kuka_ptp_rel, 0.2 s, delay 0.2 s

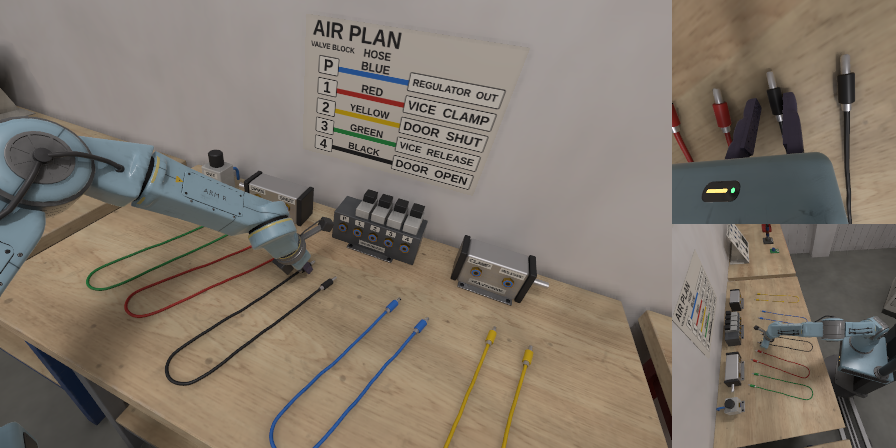R joints -44 59 -44 87 -103 -31 -29, 707 196 17, 50 3 -87, 9 -100 2, 27. Torso joints 480. Base. Camera 359 -239 571, 56 57 -60, 75 -65 8

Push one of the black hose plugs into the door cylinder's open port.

GRIP(0.9)
